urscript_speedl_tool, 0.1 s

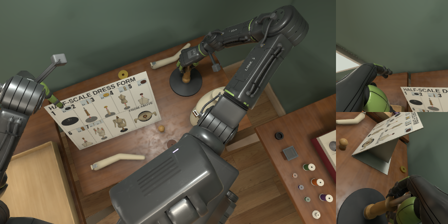R 77 971 461, 0 100 2, -99 0 -14, 16, tips 10 31 123, 24 63 125, 6 61 124, -10 41 57, -22 41 52. L -363 619 221, 0 100 0, 79 0 -61, 96, tips 15 12 123, 23 -106 124, 6 -106 125, -10 -40 66, -21 -39 59. Base. Camera 1109, -1 97 26, 100 1 0

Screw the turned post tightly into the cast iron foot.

speedl(in_tool([0.002, -0.008, 0.001, 0.03, 0.00, 1.65]), a=5) # right
rq_move(255) # right
set_thumb([0.015, -0.005, 0.009]) # right
set_index([0.000, 0.000, 0.000]) # right
set_middle([0.000, 0.000, 0.000]) # right
set_ring([0.002, 0.010, -0.003]) # right
set_little([0.000, 0.000, 0.000]) # right
speedl(in_tool([0.000, 0.000, 0.000, 0.00, 0.00, 0.00]), a=5) # left
rq_move(0) # left
set_thumb([0.000, 0.000, 0.000]) # left
set_index([0.000, 0.000, 0.000]) # left
set_middle([0.000, 0.000, 0.000]) # left
set_ring([0.000, 0.000, 0.000]) # left
set_little([0.000, 0.000, 0.000]) # left
set_base([0.000, 0.000, 0.00])
